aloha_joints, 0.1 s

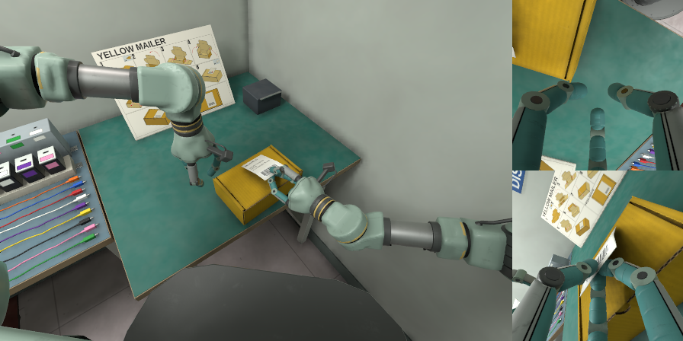R joints 57 37 -99 111 -31 -40 -66, 526 13 909, 68 71 -17, -12 -12 -99, 0, tips 0 -8 147, 6 4 146, -5 4 146. L joints 100 40 -109 111 119 -90 101, 465 191 950, 0 0 -100, -99 -11 0, 28, tips 0 22 146, 19 -11 147, -19 -11 147. Torso joints 392. Base. Head 7 50. Camera 103 10 1423, 64 8 -77, 13 -99 0
[1.737, 0.706, -1.898, 1.929, 2.080, -1.572, 1.768, 0.20, 0.000, 0.022, 0.146, 0.019, -0.011, 0.147, -0.019, -0.011, 0.147, 0.995, 0.643, -1.726, 1.935, -0.546, -0.697, -1.160, 0.00, 0.000, -0.008, 0.147, 0.006, 0.004, 0.146, -0.005, 0.004, 0.146, 0.392, 0.000, 0.000, 0.000, 0.126, 0.869]

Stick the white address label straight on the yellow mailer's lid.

[1.737, 0.706, -1.898, 1.929, 2.080, -1.572, 1.768, 0.20, 0.000, 0.022, 0.146, 0.019, -0.011, 0.146, -0.019, -0.011, 0.146, 1.011, 0.645, -1.754, 1.934, -0.501, -0.700, -1.184, 0.00, 0.000, 0.005, 0.141, -0.006, -0.004, 0.138, 0.009, -0.005, 0.137, 0.392, 0.000, 0.000, 0.000, 0.125, 0.869]
